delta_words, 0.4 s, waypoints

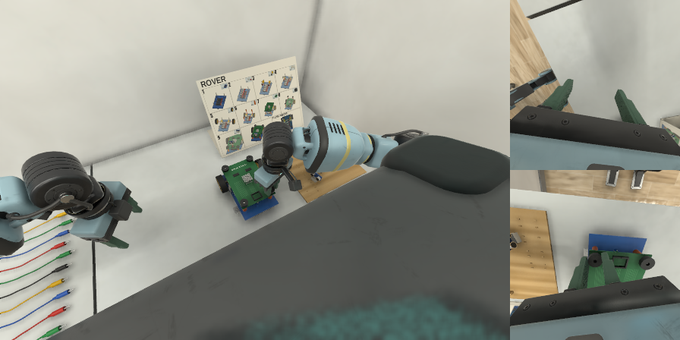R 52 524 312, 0 100 0, -69 0 -72, 24. L -308 460 165, 0 100 1, 1 -1 100, 78. Base. Camera 1371, 0 81 59, 100 0 0

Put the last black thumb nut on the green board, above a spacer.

R left 1 cw 53 close 24 L right 0 B500500500
